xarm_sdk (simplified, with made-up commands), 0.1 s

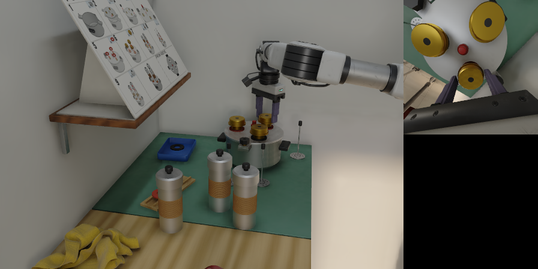R 728 -238 146, 1 -1 -100, 84 -54 1, 61. Base. Camera 466 1092 633, 33 -86 -38, -94 -35 -1
arm.set_servo_cartesian([728.2, -238.0, 146.3, 179.4, 0.2, 57.2])
arm.set_gripper_position(473)
base.move(0.0, 0.0, 0.0)

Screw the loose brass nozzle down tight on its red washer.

arm.set_servo_cartesian([728.3, -238.0, 146.3, 179.9, 0.4, 70.7])
arm.set_gripper_position(164)
